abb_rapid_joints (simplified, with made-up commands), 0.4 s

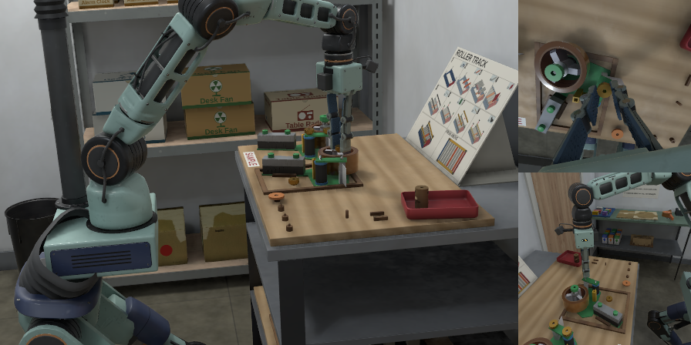R joints 23 34 56 85 -28 76 -171, 533 130 126, 0 0 -100, 44 -90 0, 23. Torso joints 219. Base. Camera 160 -1558 614, 10 95 -31, 99 -12 -5
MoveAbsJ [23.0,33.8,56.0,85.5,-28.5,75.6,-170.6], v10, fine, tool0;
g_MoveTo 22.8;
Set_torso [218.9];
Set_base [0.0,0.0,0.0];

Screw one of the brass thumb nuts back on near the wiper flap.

MoveAbsJ [22.4,34.9,55.2,86.7,-29.4,73.4,-169.8], v50, fine, tool0;
g_MoveTo 14.1;
Set_base [0.0,-0.1,0.0];
